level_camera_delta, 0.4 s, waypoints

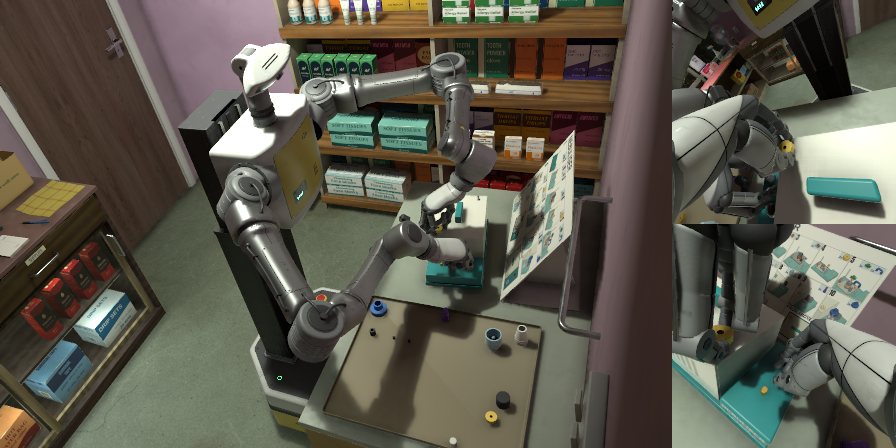R 130 1106 1058, 10 95 28, 100 -10 -2, 5, tips 17 40 134, 25 61 135, 7 61 135, -11 44 72. L 103 1040 1143, 0 100 -1, 98 0 19, 17, tips 16 -36 133, 25 -68 135, 6 -70 135, -11 -44 67. Base. Camera 1168, -12 65 75, 98 18 0

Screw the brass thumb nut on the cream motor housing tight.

R498514499501500502508t500500500i500500500m500516507r500500500 L499501498501602500485t500493498i500504499m500504499r500499496 B500500500
